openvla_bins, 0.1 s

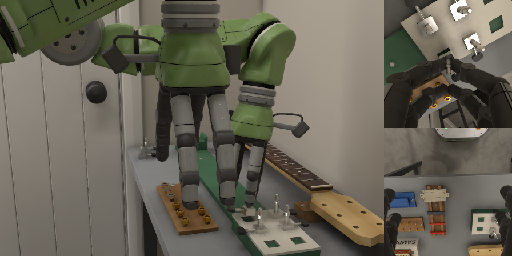R -2 45 504, 0 97 24, -24 -24 94, 126, tips 18 -74 147, 18 74 147, -18 74 147, -18 -74 147. L 80 109 759, -16 98 8, -24 4 -97, 3, tips 19 10 147, 18 -10 147, -18 -6 146, -18 7 146. Base. Camera 1222, 0 -97 -24

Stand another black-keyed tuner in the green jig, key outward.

128 128 128 128 128 128 255 128 128 128 128 128 128 128 128 128 128 128 128 128 131 129 126 129 132 0 128 128 128 128 128 128 128 128 128 128 128 128 128 128 128
